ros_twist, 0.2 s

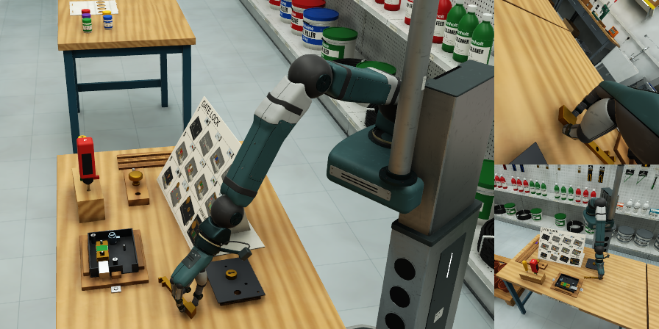R 171 636 19, 2 0 -100, 16 99 0, 10, tips 17 29 125, 15 62 126, 7 45 63. Base. Camera -753 1470 1080, 59 -65 -48, -73 -69 3

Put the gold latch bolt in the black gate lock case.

twist: {linear: {x: -0.002, y: -0.009, z: 0.001}, angular: {x: 0.03, y: 0.20, z: -0.29}}
gripper: {position: 0.014}
thumb: {thumb_x: -0.005, thumb_y: -0.012, thumb_z: 0.000}
index: {index_x: -0.004, index_y: 0.013, index_z: 0.002}
middle: {middle_x: 0.000, middle_y: 0.000, middle_z: 0.000}
cmd_vel: {linear: {x: 0.000, y: 0.000}, angular: {z: 0.00}}
